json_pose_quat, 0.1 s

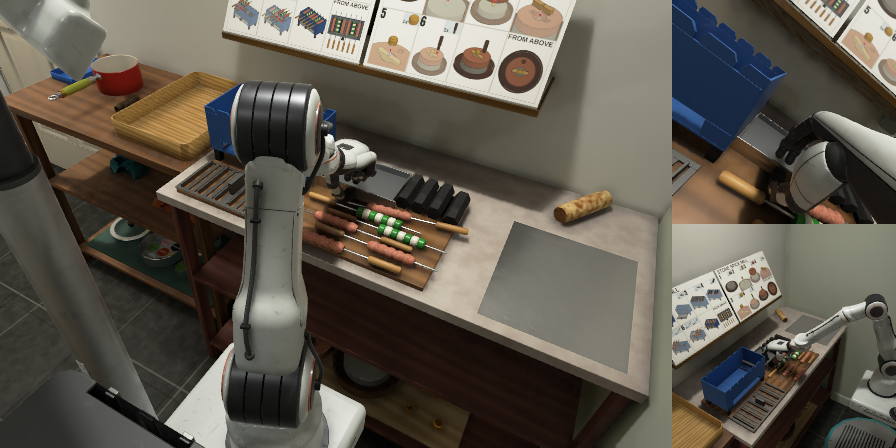R 694 196 913, 26 0 -97, 97 -2 26, 41, tips 22 36 176, 34 98 178, 9 98 177, -14 57 94, -30 55 85. Base. Camera -224 -236 1678, 67 33 -66, 47 -88 3
{"arm": {"position": [0.694, 0.196, 0.913], "rotation": [0.093, 0.707, 0.695, 0.091], "gripper": 0.041, "thumb": [0.022, 0.036, 0.176], "index": [0.034, 0.098, 0.178], "middle": [0.009, 0.098, 0.177], "ring": [-0.014, 0.057, 0.094], "little": [-0.030, 0.055, 0.085]}, "base": [0.000, 0.000, 0.000]}

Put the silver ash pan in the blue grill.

{"arm": {"position": [0.695, 0.195, 0.901], "rotation": [0.093, 0.706, 0.696, 0.092], "little": [-0.030, 0.055, 0.084]}}
